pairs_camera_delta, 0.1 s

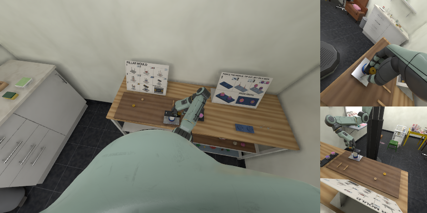R 156 56 935, 0 52 86, -100 2 -1, 33, tips 19 30 149, 31 82 150, 8 82 150, -13 49 79. Camera 979, 0 -52 -86

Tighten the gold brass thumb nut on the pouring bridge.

position x=+0 y=+0 z=+0 rotation rx=+0.0 ry=+0.1 rz=+0.1 grip=-2 thumb thumb_x=+0 thumb_y=+3 thumb_z=+0 index index_x=+0 index_y=-2 index_z=+0 middle middle_x=+0 middle_y=-2 middle_z=+0 ring ring_x=+0 ring_y=+0 ring_z=+0
